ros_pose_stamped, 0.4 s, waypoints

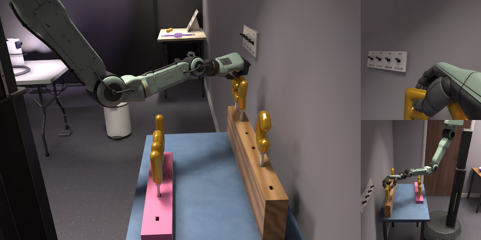R 535 648 306, 19 73 -66, 81 27 52, 26, tips 20 32 148, 31 77 150, 8 77 149, -13 49 78. Base. Camera 701 -693 670, -27 88 -39, 96 28 -4
pose: {position: {x: 0.5351, y: 0.6481, z: 0.3057}, orientation: {x: -0.457, y: -0.787, z: -0.398, w: 0.113}}
gripper: {position: 0.0257}
thumb: {thumb_x: 0.0196, thumb_y: 0.0318, thumb_z: 0.1484}
index: {index_x: 0.0309, index_y: 0.0767, index_z: 0.1497}
middle: {middle_x: 0.0079, middle_y: 0.0767, middle_z: 0.1493}
ring: {ring_x: -0.0135, ring_y: 0.0488, ring_z: 0.0782}
base: {forward: 0.0000, left: 0.0000, turn_left: 0.000}

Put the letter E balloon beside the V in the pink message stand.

pose: {position: {x: 0.5345, y: 0.6479, z: 0.3370}, orientation: {x: -0.456, y: -0.787, z: -0.399, w: 0.113}}
gripper: {position: 0.0099}
thumb: {thumb_x: 0.0217, thumb_y: 0.0573, thumb_z: 0.1406}
index: {index_x: 0.0287, index_y: 0.0633, index_z: 0.1463}
middle: {middle_x: 0.0075, middle_y: 0.0662, middle_z: 0.1449}
ring: {ring_x: -0.0134, ring_y: 0.0488, ring_z: 0.0725}
base: {forward: 0.0001, left: 0.0000, turn_left: 0.000}
